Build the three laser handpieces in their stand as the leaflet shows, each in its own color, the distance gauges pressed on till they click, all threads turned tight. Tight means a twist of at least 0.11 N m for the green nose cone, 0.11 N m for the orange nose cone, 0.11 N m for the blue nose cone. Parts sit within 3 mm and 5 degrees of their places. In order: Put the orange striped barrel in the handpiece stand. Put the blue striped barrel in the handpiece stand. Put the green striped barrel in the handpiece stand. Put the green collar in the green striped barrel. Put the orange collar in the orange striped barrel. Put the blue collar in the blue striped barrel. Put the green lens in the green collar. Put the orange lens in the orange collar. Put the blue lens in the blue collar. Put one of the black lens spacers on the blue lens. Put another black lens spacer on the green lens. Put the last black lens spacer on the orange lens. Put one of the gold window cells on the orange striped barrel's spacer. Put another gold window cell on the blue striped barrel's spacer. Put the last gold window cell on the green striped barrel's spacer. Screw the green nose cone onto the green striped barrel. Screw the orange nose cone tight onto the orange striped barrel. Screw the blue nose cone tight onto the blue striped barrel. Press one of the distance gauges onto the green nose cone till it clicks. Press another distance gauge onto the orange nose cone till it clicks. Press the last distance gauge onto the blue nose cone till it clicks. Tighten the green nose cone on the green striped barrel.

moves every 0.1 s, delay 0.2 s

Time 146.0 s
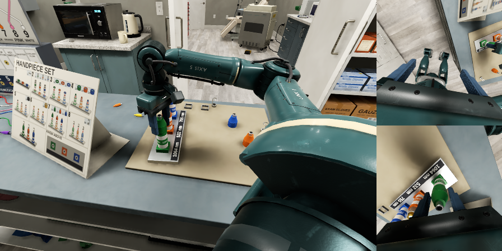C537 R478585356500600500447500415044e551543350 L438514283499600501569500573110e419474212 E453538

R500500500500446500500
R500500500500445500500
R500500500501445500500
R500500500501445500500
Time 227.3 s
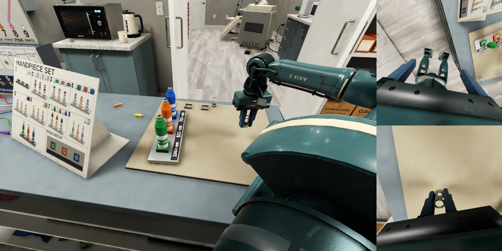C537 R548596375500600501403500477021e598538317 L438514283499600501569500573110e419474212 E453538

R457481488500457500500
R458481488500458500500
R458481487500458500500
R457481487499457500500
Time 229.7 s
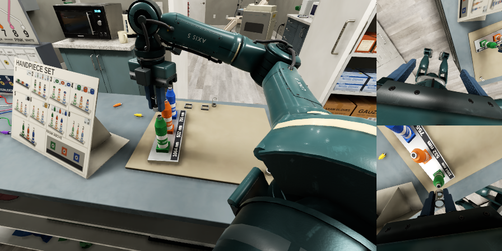C537 R477565354500600500588500453021e548534350 L438514283499600501569500573110e419474212 E453538

hold
R500502501
R501506503500501500500
R502510505500502500500
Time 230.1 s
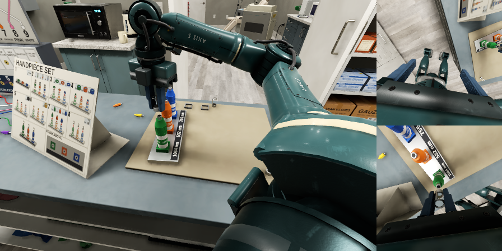C537 R477565354500600500589500454021e548534350 L438514283499600501569500573110e419474212 E453538

R501513504
R500513501500501500500
R500510500
R500507500
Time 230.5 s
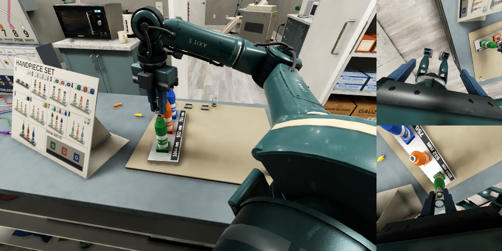C537 R478569356500600500588500452021e549535350 L438514283499600501569500573110e419474212 E453538

R500506500
R500505500
hold
hold
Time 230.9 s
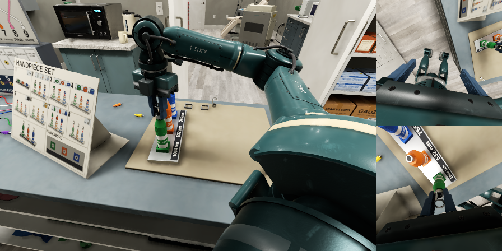C537 R478573356500600500588500452021e550537350 L438514283499600501569500573110e419474212 E453538

hold
R500503500
R500506500
R500508500
R500511500500500500500
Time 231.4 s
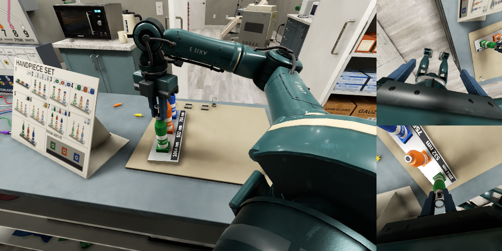C537 R478574356500600500588500452021e550537350 L438514283499600501569500573110e419474212 E453538

hold
hold
R501502501
R501498501
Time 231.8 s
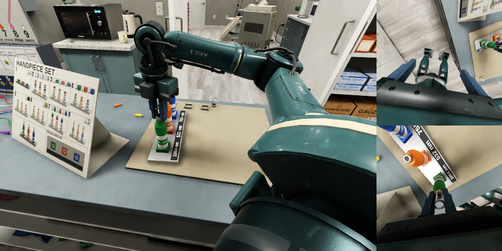C537 R477575356499600500588501452021e551538350 L438514283499600501569500573110e419474212 E453538

R500497500
hold
hold
hold
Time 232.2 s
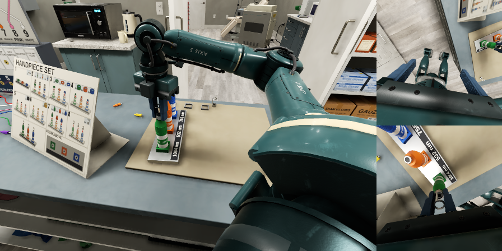C537 R478574356500600500588500452021e550537350 L438514283499600501569500573110e419474212 E453538

R500500500500500500510
hold
hold
hold
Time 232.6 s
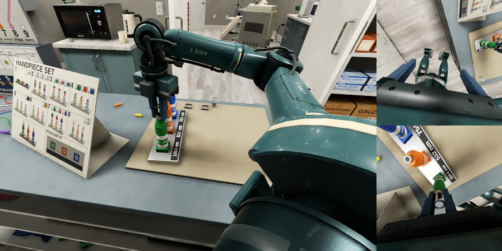C537 R478574356500600500588500452026e550537350 L438514283499600501569500573110e419474212 E453538

R500499500
R500496500
R500490500
R500482500
R500477500
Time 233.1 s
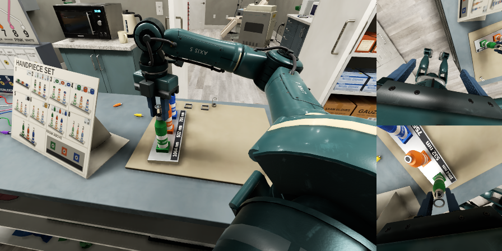C537 R478573356500600500588500452031e550537350 L438514283499600501569500573110e419474212 E453538

R500481500
R500487500
R500494499
R499498500
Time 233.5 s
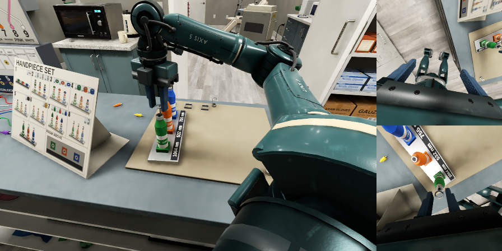C537 R478565356500600500588500452031e549534350 L438514283499600501569500573110e419474212 E453538

hold
R500500500
R501500500500500500482
hold
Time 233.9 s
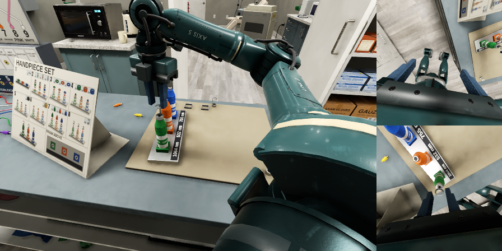C537 R477563356500600500588500452031e548534351 L438514283499600501569500573110e419474212 E453538

R500500500
hold
R500501500
R500504500
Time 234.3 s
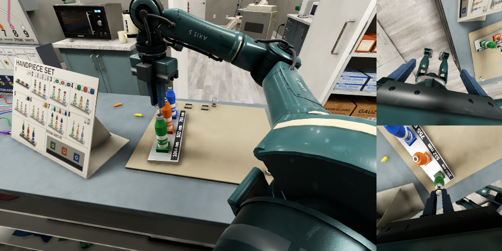C537 R478563356500600500588500452013e548534350 L438514283499600501569500573110e419474212 E453538

R500508500
R500509500
R500512500
R500513501
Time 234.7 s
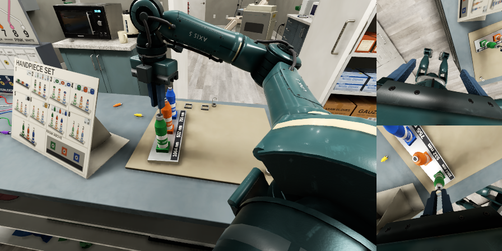C537 R478564356500600500588500452013e548534351 L438514283499600501569500573110e419474212 E453538

R500511501
R500504501
R500498500
R500496500
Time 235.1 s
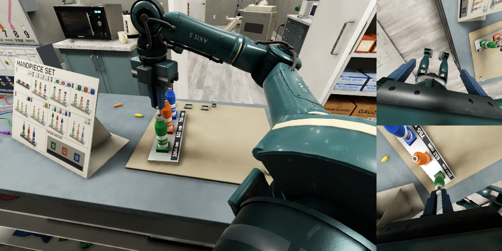C537 R478564356499600501588501452013e549535351 L438514283499600501569500573110e419474212 E453538

hold
hold
hold
R501494500e501491499
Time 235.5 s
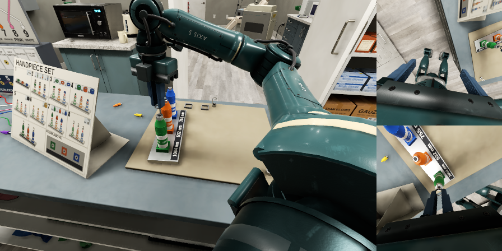C537 R478563356500600500588500452013e548534351 L438514283499600501569500573110e419474212 E453538

R506488498e507485497
R521491495500499500500
R536500491500498500500
R545509489500498500500
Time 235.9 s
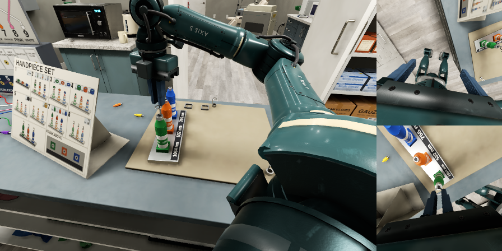C537 R478562356500600500588500452013e549531350 L438514283499600501569500573110e419474212 E453538

R548516488500498500500
R548519487500497500500
R548521487
R547521488499498499500
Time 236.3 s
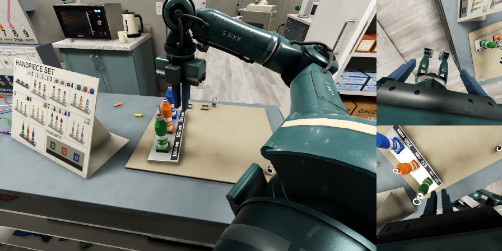C537 R497564351500600500589501454013e567534344 L438514283499600501569500573110e419474212 E453538

R548521488499497499521
R548521488500497500500
R548520488500498500500
R548520488500498499500
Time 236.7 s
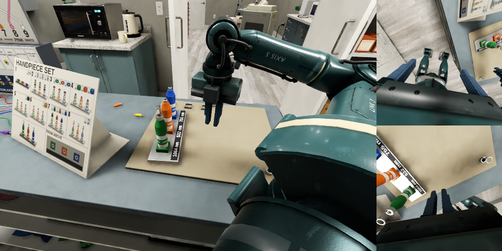C537 R518573345500600500591500458013e588539329 L438514283500600501569500573110e419474212 E453538

R548521488500497499500e531508444
R548521488e525509442
R547521488500498500500e519508441
R544522489500498500500e512505446
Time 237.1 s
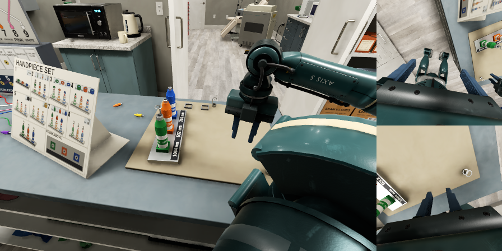C537 R539582340500600500592500462034e604542306 L438514283500600501569500573110e419474212 E453538

R539523490500498499500e508504452
R526519493e504503468
R514514496500499499500
R505507499
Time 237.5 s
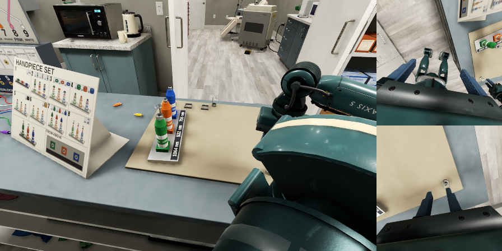C537 R557592335500600500593500464034e611545282 L438514283499600501569500573110e419474212 E453538

R501502500500500500500
hold
hold
R498506498
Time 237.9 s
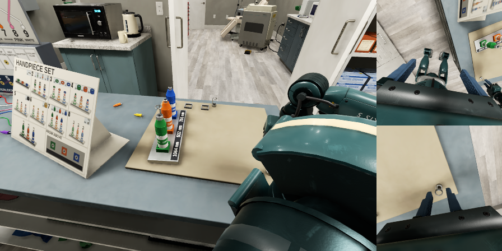C537 R561596334500600500594500465034e611545277 L438514283499600501569500573110e419474212 E453538

R497513497
R497522497
R498528498e499504501
R499523499e499506501
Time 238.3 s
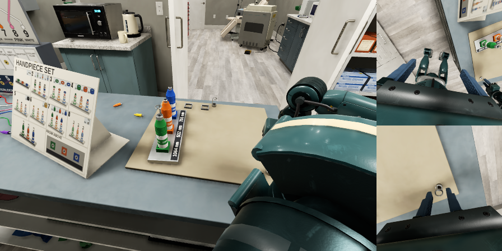C537 R560598333500600500594500465034e611545277 L438514283499600501569500573110e419474212 E453538

R500514500
R501507500
hold
R500500500
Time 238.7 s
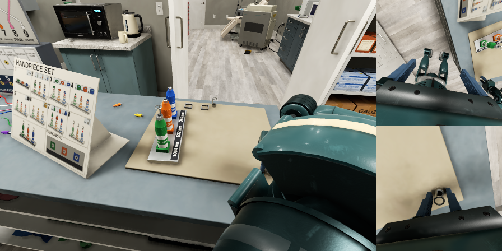C537 R560607332500600500594500465034e611546277 L438514283499600501569500573110e419474212 E453538

R500500500500500500466
hold
hold
hold
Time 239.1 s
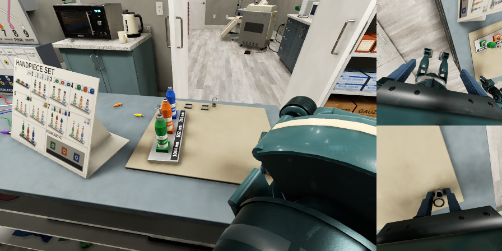C537 R560609332500600500594500465032e611546277 L438514283499600501569500573110e419474212 E453538

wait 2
R499499500
R497495502
R492490504
R481485510500501500500
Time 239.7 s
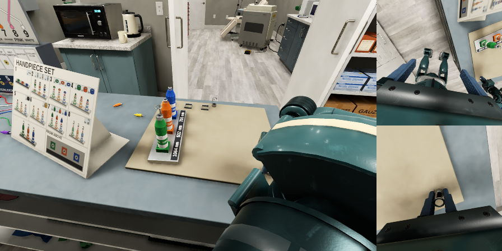C537 R560608332500600500594500465021e611546277 L438514283499600501569500573110e419474212 E453538

R471481516500502500500e494500541
R463479521500503500500e489503552
R460479522500504500500
R459478523500503500500
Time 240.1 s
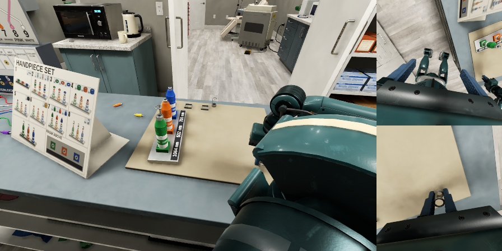C537 R552602337500600500593500464021e610546288 L438514283499600501569500573110e419474212 E453538

R459479522500503501500
R459479522500503501500
R459479523500503501500
R459478523500503500500
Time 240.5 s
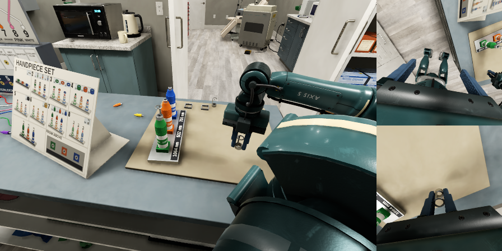C537 R535593346500600500591500459021e601544312 L438514283499600501569500573110e419474212 E453538

R459479522500503500500
R459479522501503500500
R459479523501503500500
R460479522500503501500e461487525
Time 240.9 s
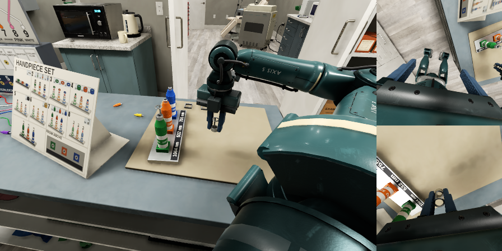C537 R517583356500600499589499455021e587540331 L438514283499600501569500573110e419474212 E453538

R459479522500503501500
R459478522501503500500
R459479522501503500500
R462481521501503501500
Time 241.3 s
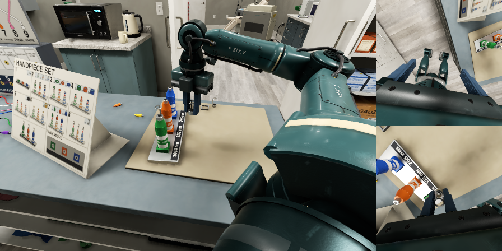C537 R499574366500600499587500451021e569535343 L438514283499600501569500573110e419474212 E453538

R466484519500503501500
R474489515
R484495509
R494498504501500500500
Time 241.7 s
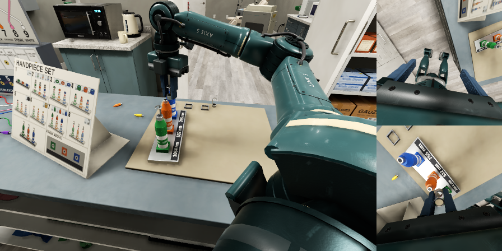C537 R484567375500600500585500447021e550530350 L438514283499600501569500573110e419474212 E453538

hold
hold
hold
R502505502
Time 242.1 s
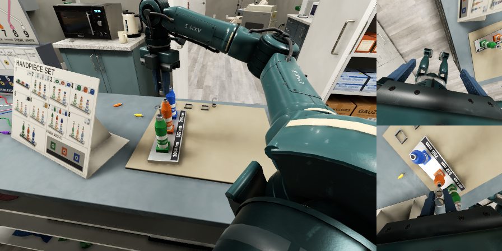C537 R478564378500600500584500446021e545529350 L438514283499600501569500573110e419474212 E453538

R503509503
R503513503e505501499
R503515503
R501512501
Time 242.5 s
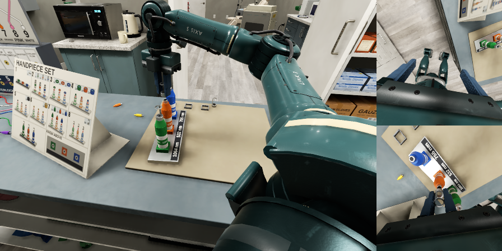C537 R479567379500600500584500446021e546529350 L438514283499600501569500573110e419474212 E453538

R500509500
R500507500
R500507500
hold
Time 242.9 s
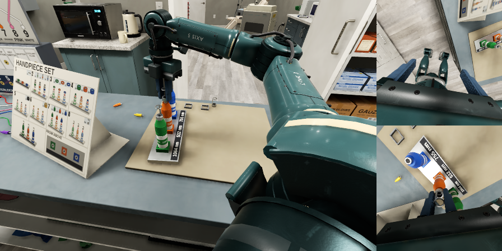C537 R479572379500600500584500446021e547530350 L438514283499600501569500573110e419474212 E453538

hold
hold
R500500500500500500510
hold
hold
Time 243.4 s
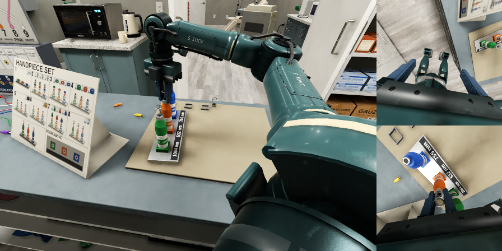C537 R479573379500600500584500446021e547531350 L438514283499600501569500573110e419474212 E453538

hold
R500498500
R500494500
R500487500
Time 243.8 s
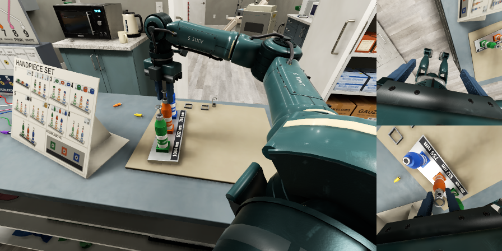C537 R479573379500600500584500446031e548531350 L438514283499600501569500573110e419474212 E453538

R500480500
R500479500
R500483500
R500491500
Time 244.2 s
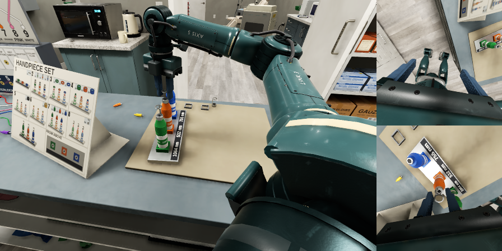C537 R480568379500600500584500446031e547529350 L438514283499600501569500573110e419474212 E453538

hold
hold
R500500500500500500482
hold
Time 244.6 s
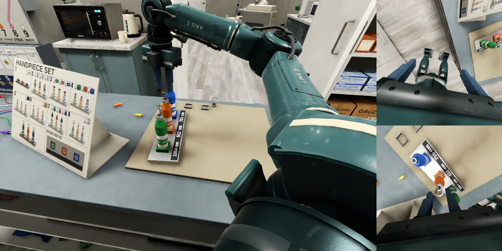C537 R479563379500600500584500446031e546528350 L438514283499600501569500573110e419474212 E453538

hold
hold
R500501500
R500504500
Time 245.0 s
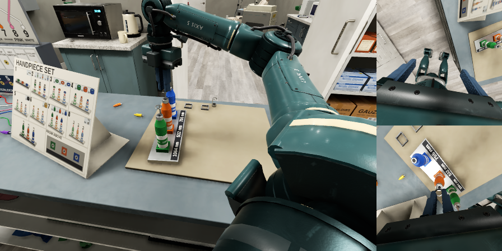C537 R479563379500600500584500446013e546528350 L438514283499600501569500573110e419474212 E453538

R500508500
R500509500
R501512501
R501513501
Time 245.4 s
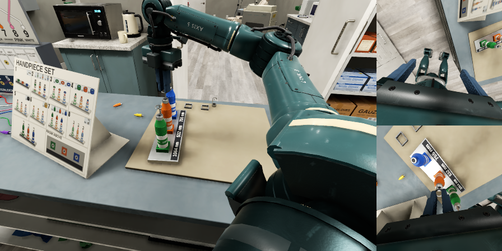C537 R479564379500600500584500446013e546528350 L438514283499600501569500573110e419474212 E453538

R500511501
R500505501
R500498501
R500497501
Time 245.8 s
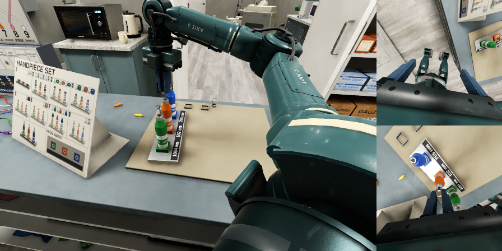C537 R479564380499600501584501446013e546528351 L438514283499600501569500573110e419474213 E453538

R500497500
hold
hold
R504495502500501500500
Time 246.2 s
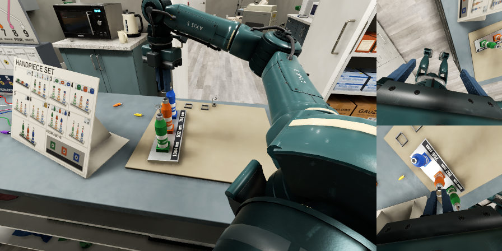C537 R480563379500600500584500446013e546528350 L438514283499600501569500573110e419474212 E453538

R510491504500503500500
R523492510500508500500
R537495516500514500500
R545496519500517500500
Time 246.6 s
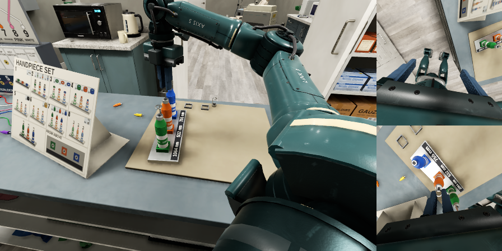C537 R482561380500600500583500445013e547527350 L438514283499600501569500573110e419474212 E453538

R547497520500518500500
R547498520500519500500
R547498519500518500521
R548498520500518499500
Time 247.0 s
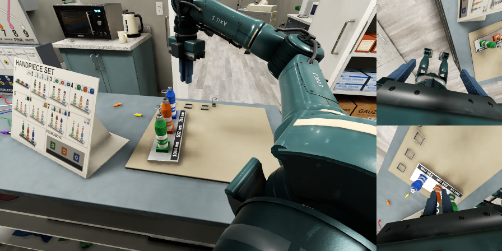C537 R500559388500600500568500426013e558529347 L438514283499600501569500573110e419474212 E453538

R547498520500518499500
R547498520500518500500
R547498520500518500500e512499494
R548498520500519500500
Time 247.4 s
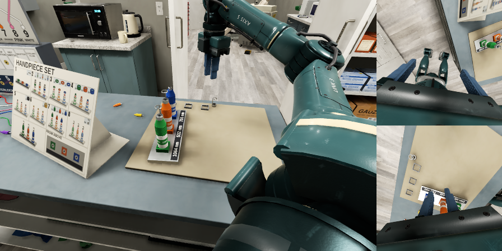C537 R518559396500600500548500412027e566531344 L438514283499600501569500573110e419474212 E453538

R547498520500518499500
R545499519500517499500
R541500517501516499500
R532501513501511499500
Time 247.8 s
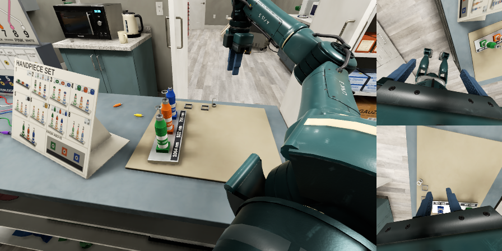C537 R541558405499600499518500402034e570531342 L438514283499600501569500573110e419474212 E453538

R519502509500505500500
R507501505
R502501502501500499500
R500500500
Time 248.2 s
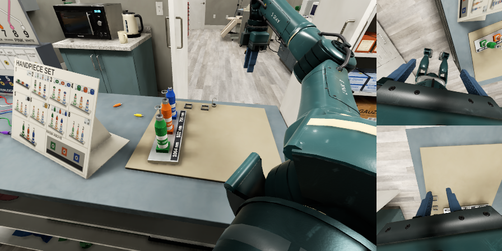C537 R555558411499600499501499400034e569530343 L438514283499600501569500573110e419474212 E453538

hold
R500500500 B500500502
B501499512
B503497528
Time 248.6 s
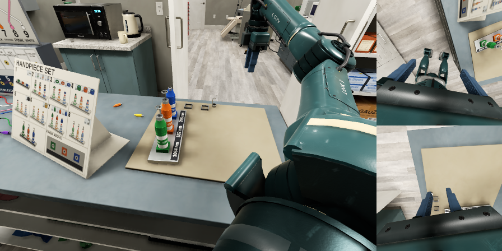C537 R556558411500600500501500400034e569530343 L438514283499600501569500573110e419474212 E453538

B504495544
B504494552
B504494548
B503495534
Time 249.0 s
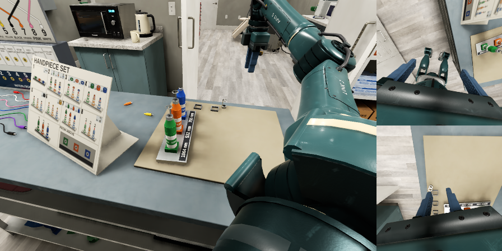C537 R556558411500600500501500400034e569530343 L438514283499600501569500573110e419474212 E453538

B501498515
hold
hold
hold
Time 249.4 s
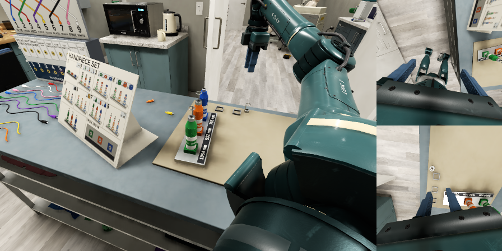C537 R556558411500600500501500400034e570530342 L438514283500600501569500573110e419474212 E453538

hold
R502505502
R505511503
R509526506
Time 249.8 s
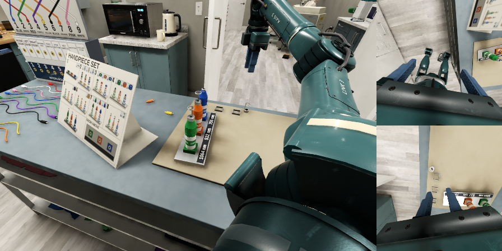C537 R556558411500600500501500400034e569530343 L438514283499600501569500573110e419474212 E453538

R511540509
R513548511
R514550511
R513549510
